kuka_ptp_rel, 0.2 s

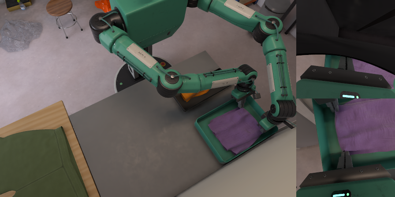R joints 84 -16 -97 59 63 -78 81, 640 234 790, 40 -1 -91, -1 -100 1, 2. L joints 89 26 -100 57 90 -72 32, 800 243 793, 16 0 -99, 0 -100 0, 2. Torso joints 516. Base. Camera 777 -379 1767, -38 19 -91, 48 88 -2

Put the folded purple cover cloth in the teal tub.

R: PTP_REL {A1 -0.25, A2 -0.43, A3 -0.09, A4 -0.56, A5 -0.14, A6 0.15, A7 -0.04}
R: GRIP(3.2)
L: PTP_REL {A1 -0.23, A2 0.09, A3 0.06, A4 -0.23, A5 -0.08, A6 0.15, A7 -0.29}
L: GRIP(3.6)
